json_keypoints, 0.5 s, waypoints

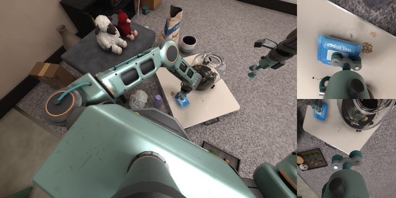R 629 -302 432, 0 0 -100, 100 1 0, 40. L 499 -62 114, 0 -2 -100, 59 81 -1, 0. Camera 100 26 861, 32 17 -93, 46 -89 0
{"right": {"points": [629.3, -302.4, 552.3, 598.9, -302.7, 432.4, 658.9, -301.9, 432.2]}, "left": {"points": [499.6, -60.6, 234.1, 505.1, -54.3, 114.0, 493.4, -70.5, 114.3]}}

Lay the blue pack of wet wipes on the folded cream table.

{"right": {"points": [629.7, -302.6, 551.6, 599.2, -303.0, 431.8, 659.2, -302.2, 431.5]}, "left": {"points": [498.1, -62.4, 234.5, 516.8, -37.7, 114.7, 481.7, -86.4, 114.2]}}
